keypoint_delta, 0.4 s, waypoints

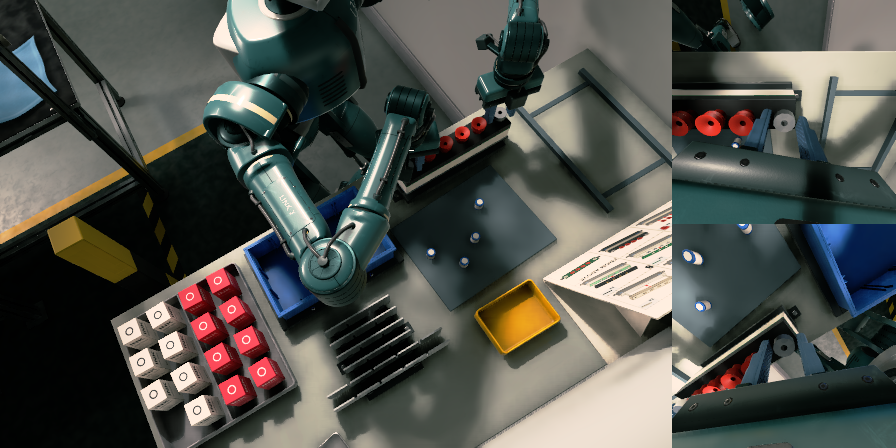R 29 911 482, 0 100 1, -99 0 -12, 36. L 224 911 591, 0 100 0, 96 0 28, 36. Base. Camera 1028, -12 92 37, 99 13 0

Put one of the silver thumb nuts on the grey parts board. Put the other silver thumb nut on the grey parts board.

R500500500464500494535500505 L500500500465500489534499512 B500500500
